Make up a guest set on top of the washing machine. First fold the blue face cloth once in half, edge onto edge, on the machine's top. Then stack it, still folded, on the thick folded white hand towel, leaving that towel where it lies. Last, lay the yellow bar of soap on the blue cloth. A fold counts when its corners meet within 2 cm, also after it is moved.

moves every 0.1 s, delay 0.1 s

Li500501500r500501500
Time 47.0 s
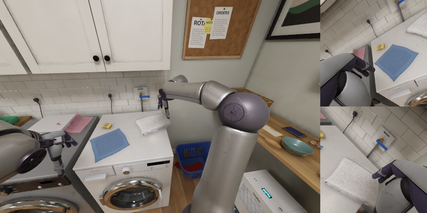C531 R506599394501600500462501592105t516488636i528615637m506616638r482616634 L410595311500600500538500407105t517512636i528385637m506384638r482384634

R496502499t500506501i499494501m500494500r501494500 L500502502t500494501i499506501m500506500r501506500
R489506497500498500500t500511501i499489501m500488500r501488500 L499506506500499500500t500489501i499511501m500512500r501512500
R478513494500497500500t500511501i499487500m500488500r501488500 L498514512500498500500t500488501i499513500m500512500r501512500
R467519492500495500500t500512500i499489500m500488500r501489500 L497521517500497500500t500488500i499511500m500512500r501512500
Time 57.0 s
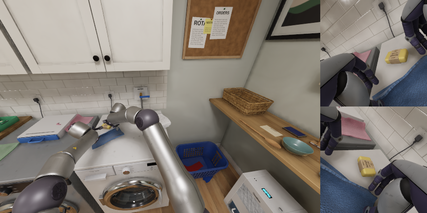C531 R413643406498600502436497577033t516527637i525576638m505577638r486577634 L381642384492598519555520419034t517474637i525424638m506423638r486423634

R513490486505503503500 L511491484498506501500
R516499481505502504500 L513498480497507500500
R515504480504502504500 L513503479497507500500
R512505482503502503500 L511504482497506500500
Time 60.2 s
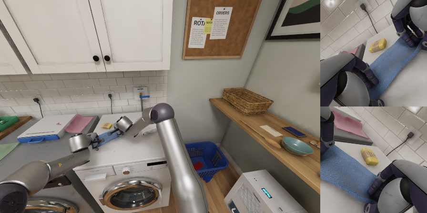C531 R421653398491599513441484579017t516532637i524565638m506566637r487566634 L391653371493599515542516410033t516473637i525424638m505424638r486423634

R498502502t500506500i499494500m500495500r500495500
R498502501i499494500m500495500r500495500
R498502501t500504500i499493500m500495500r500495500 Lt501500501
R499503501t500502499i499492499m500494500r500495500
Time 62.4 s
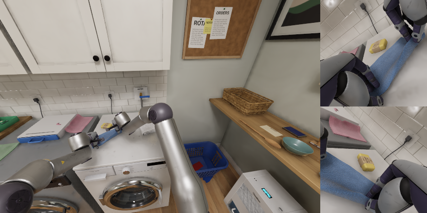C531 R418647400491599512441485579002t517538637i523555638m505559638r488553634 L390653372494599515542516410016t517466637i524433638m506433638r487432634

L499502503t499494499i499505500r500505500
L499502503t499493499i499506500m500505500r500505500
Lt499493499i499506500m500505500r500505500
L499502502i499506500m500505500r500505500
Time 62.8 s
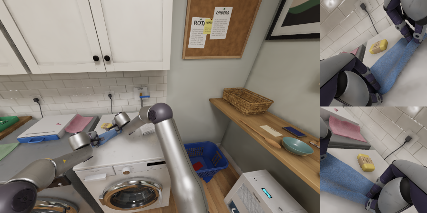C531 R418647400491599512441485579002t517538637i523555638m505559638r488553634 L389653374493599515542516410006t517461637i523438638m506438638r487438634

Lt500499500i499507499m500506500r500505500
Li499507498m500506499r500505500
R500499501 L499499501t499495499i500504499m500502499r500505500
R500496502 L498494502t501482494i499510496m500505497
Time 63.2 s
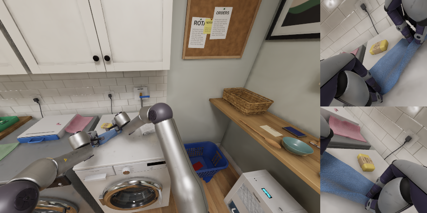C531 R418647400491599512441485579002t517538637i523555638m505559638r488553634 L389652374493599515541516410003t517462638i523443639m506441639r488444634

R499494502 L496488504t502470489i499516494m500507496
R499493502 L495482506t504464484i498521491m500509495
R499493503 L496481506
R499494503 L498483505
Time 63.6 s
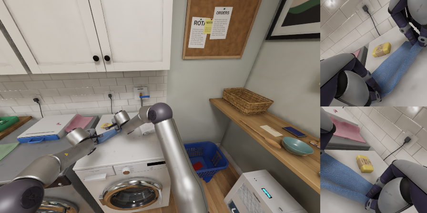C531 R418645401491599512441485579002t517538637i523555638m506559638r488553634 L388648376494599515542516410000t516458637i523445638m505444638r488448634

R499496502 L498490503
L500496501
L500499500
hold
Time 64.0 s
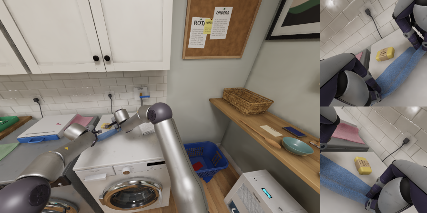C531 R418643402491599512441485579002t517538637i523555638m506559638r488553634 L387643377494599515542516410000t516458637i523445638m505444638r488448634

hold
hold
R501492501 L501492501
R502484503 L502483503501501500500
R503474504 L504473504502501501500
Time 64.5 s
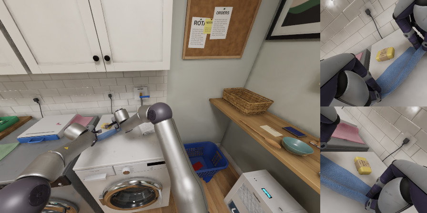C531 R418642402491599512441485579002t517538637i523555638m506559638r488553634 L387642377493599515542516410000t516458637i523445638m505444638r488448634

R504469505500501500500 L504467505502501501500
R507466506 L507463506503501501500
R510467508 L511464508503501501500
R518470511501501500500 L517468511505501502500
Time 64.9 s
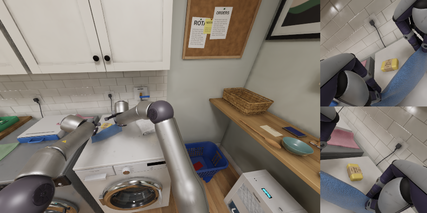C531 R420629404490599512442484580002t517538637i523555638m506559638r488553634 L389628380493598518540520410000t516458637i523445638m505443638r488448634

R526476514 L525475515506501503500
R534481517500502499500 L532481518507502503500
R537488518500502499500 L536488519507502503500
R538491519501502500500 L537492519508502503500
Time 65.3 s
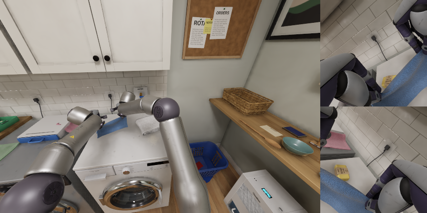C531 R431618410491599513443484581002t517538637i523555638m506559638r488553634 L399616386489596527537529412000t516458637i523445638m506443638r488448634

R540494519500502500500 L538495520509503503500
R540496518500502500500 L538497520509503503500m500509495
R540498519 L538499521508503502500
R540499519501502499500 L539500521509503502500
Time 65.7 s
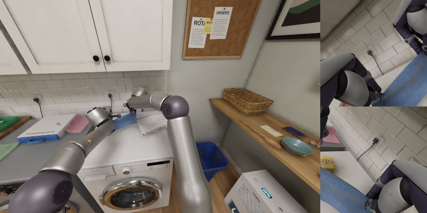C531 R448615418491599514445484582002t516538637i523555638m505559638r488553634 L416613395486591539532541415000t516458637i523445638m505443638r488448634

R540500520 L538501521509503503500
R541500520500502500500 L539502521509503503500
R541501520500502500500 L540501522509502503500
R540500519500502500500 L539501521508502502500
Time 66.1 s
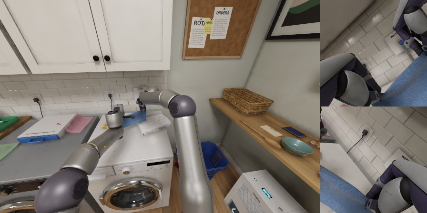C531 R466615427491599514447483583002t516538637i523555638m506559639r488553634 L433613405484585550526553419000t516458637i523445638m506443638r488448634

R539501519500502499500 L538501520507502502500
R531501515 L530501516505502502500
R520501510 L519501511504501501500
R510500505 L508500506
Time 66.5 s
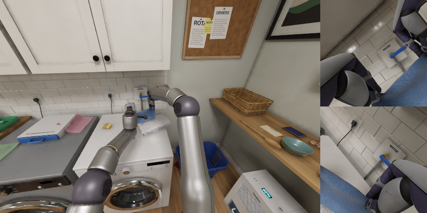C531 R482616435492599515449483585002t516538637i523555638m506559639r488553634 L449614414483579559522561424000t516458637i523445638m505443638r488448634

L504500502
L500499500
hold
hold
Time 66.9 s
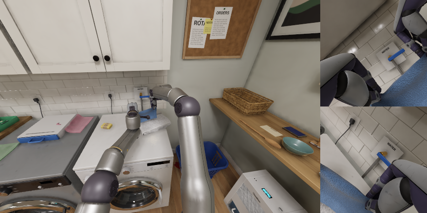C531 R485616436492599515449483585002t516538637i523555638m506559639r488553634 L451614415483578561522563426000t516458637i523445638m506443638r488448634

hold
hold
hold
hold
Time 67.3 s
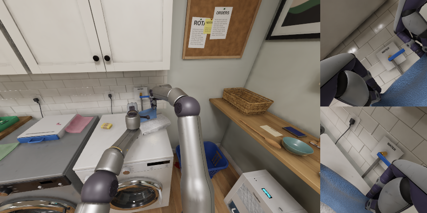C531 R485616436492599515449483585002t516538637i523555638m505559639r488553634 L451614415483578561522563426000t516458637i523445638m506443638r488448634

hold
hold
hold
hold
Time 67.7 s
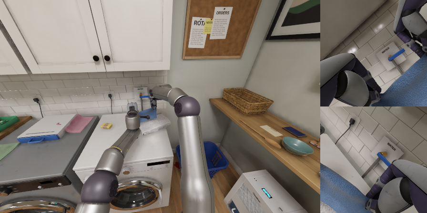C531 R485616436492599515449483585002t516538637i523555638m506559639r488553634 L451614415483578561522563426000t516458637i523445638m505443638r488448634

hold
hold
hold
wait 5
R498502504 L498501503503500501500
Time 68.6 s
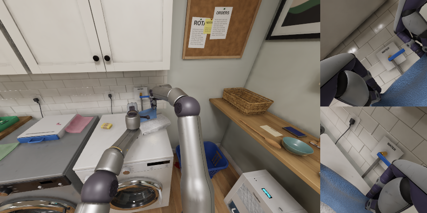C531 R485616436492599515449483585002t516538637i523555638m505559639r488553634 L451614415483578561522563426000t516458637i523445638m506443638r488448634

R496504507 L496504507506500501500
R495508509 L495509508507500501500
R496509508 L497510506507500501500
R501511500 L501511499502500500500
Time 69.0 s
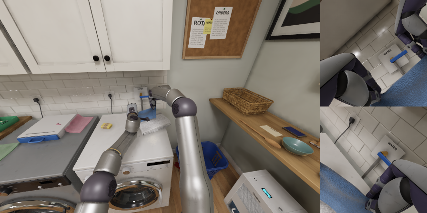C531 R483618439492599515449483585002t516538637i523555638m505559639r488553634 L450616418481572567521569431000t516457637i523445638m506443638r488448634

R506511491499500500500 L507512491497501500500m500510495
R510511486498500499500 L510512486495500499500
R512514483497500498500 L512515484493500498500
R516515483497500498500 L516516483492500498500
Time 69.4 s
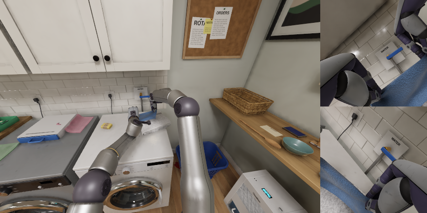C531 R486623435493599513449486585002t516538637i523555638m506559638r488553634 L453621414482575564522567429000t516457637i522448637m505443638r488448634

R517516485497500498500 L517516484492499498500
R518516488497500499500 L519516486491499498500
R518515489497500499500 L518516488491499498500
R519515490497500499500 L519515489492500497500
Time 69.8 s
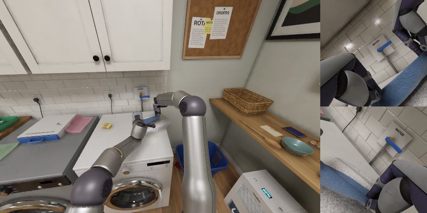C531 R494630429495600508449490585002t516538637i523555638m505559638r488553634 L461629407484582554524557421000t516457637i522448637m505443638r488448634

R518514491498500499500 L519515490492500497500
R519514492498500498500 L519514492492500498500
R517512493498500498500 L518513494492500498500
R515510495498500499500 L515511495492499498500
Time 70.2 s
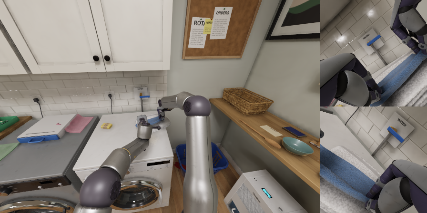C531 R502636424497600505449494586002t516538637i523555638m505559638r488553634 L469635403488589544526546415000t516457637i522448637m506443638r488448634

R513508495498500499500 L514510495493499498500
R511506496 L510507496494499498500
R507503497 L506504497496500498500
R503501498 L503502498498500499500
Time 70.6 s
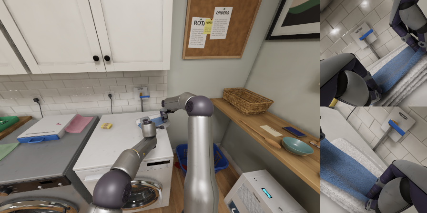C531 R507640422498600503449496586002t516538637i523555638m506558638r488553634 L475639401490593535528536411000t516457637i522448637m505443638r488448634

hold
hold
hold
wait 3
R501500500t503526490i499487495m500495497r500506502 L500500499t504474489i499510496m500505497r500495501
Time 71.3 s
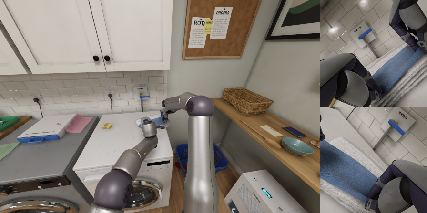C531 R508640422498600503449496586002t516538637i523555638m506558638r488553634 L475640400491594534529535411000t516457637i522449637m506443638r488448634

R501500499t501498500i501516503m500517502r498526504 Lt502497497i501491501m500489500r498481502
R502500497t500468501i504541502m500538501r496544502 L501499498t501521500i503472503m500478501r497471501
R502499497t500459500i504547500m500541500r496542498 L501499496t501527501i503465500m500475500r497469500
R502498497t500463499i503531498m500529498 L501498496t500530501i503465499m500479499r498483498
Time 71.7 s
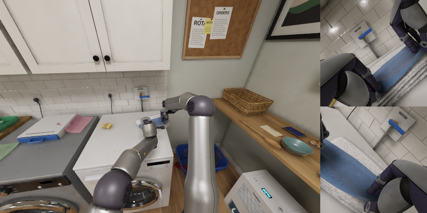C531 R508640421498600503449496586041t517524639i525580642m506583641r485585638 L475639399491594534529535411018t517464636i524432639m506427639r486425636

R502496497t500483498i502516497m500514498r499513497 L501496497i502483498m500485499r499491498
R501490498 L501490498i500496499m500493499r500496499
R498484499i500503499m500502499 L499483498i500503500m500498500
R490478497 L492476493499500500500r500498500
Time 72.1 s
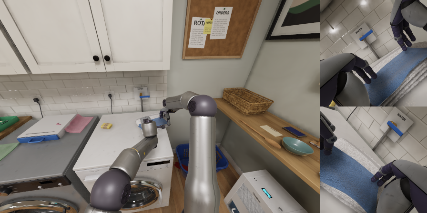C531 R509637420498600503449496586090t517498637i527604639m505604638r483605634 L476636398491594534529535411061t517487637i526408638m505409638r485411634

R479475493500499500500 L485471485497501500500
R466483487500497500500 L474475475496502499500
R456494484500497501500 L467483468495502499500
R451498483500497501500 L463487464494502499500
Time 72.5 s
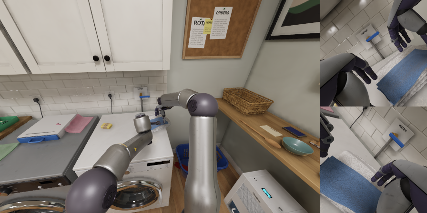C531 R498628416498600503447496584090t516498637i527604638m505605638r483605634 L467626390492595530527531409060t517487637i526411638m505410638r485410634

R451499483500497500500 L464488464494502499500
R452499483501496501500 L463488465494502499500
R452499482501496501500 L464488464494502498500
R452499482500497501500 L463488464494502499500
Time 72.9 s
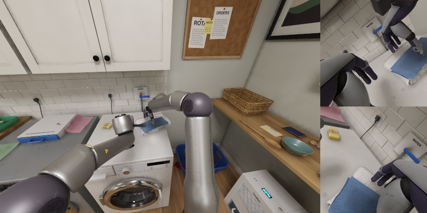C531 R476628409498600504442495581090t517498637i527604638m505605638r483605634 L451620374494597523525523406060t517487637i526411638m505410638r485410634

R452500483500497501500 L464488465494502499500
R451499483500497501500 L464488464494502499500
R452498483500497501500 L464488465494502499500
R452499482501497501500 L464487465494502499500
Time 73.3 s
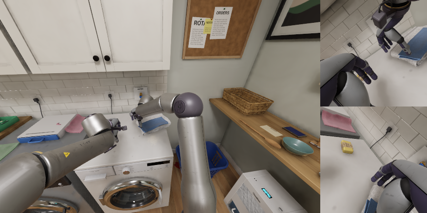C531 R455627401497600504439495579090t517498637i527604638m506605638r483605634 L435615358497599515522515404060t517487637i526411638m505410638r485410634

R452499483501496501500 L463487465494502499500
R452499483500496501500 L464488465494502500500
R451499483500497501500 L464488464494502500500
R453498483501497501500 L465488465494502499500
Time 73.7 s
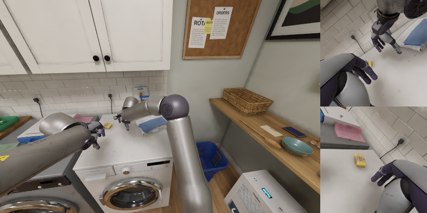C531 R433627393496600504434494575090t517498637i527604638m506605638r483605634 L419609342498600507519507402060t517487637i526411638m505410638r485410634

R456499485501497501500 L467489469495502499500
R468499489500498500500 L476491477496502500500
R479499493500498500500 L484494484497501500500
R491499497 L493498493
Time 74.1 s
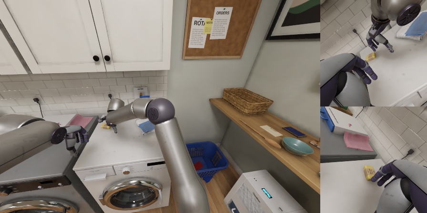C531 R417626387496600505432494573090t517498637i527604638m505605638r483605634 L407605329500600501516501401060t517487637i526411638m505410638r485410634

hold
hold
hold
hold
Rt505503501i500504499m500501500
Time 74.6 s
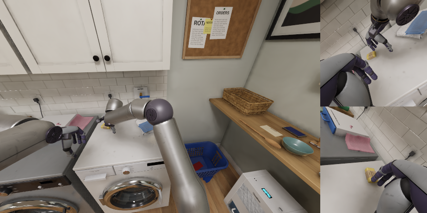C531 R415626387496600505431493572090t517498637i527604638m506605638r483605634 L406605328500600500517500401060t517487637i526411638m505410638r485410634

Rt533521500i502516496m500512500r500504500
Rt559551487i503531488m500529498r499515497
Rt558578466i504539479m500546488r496539486
Rt523589450i504536475m500551476r495546477
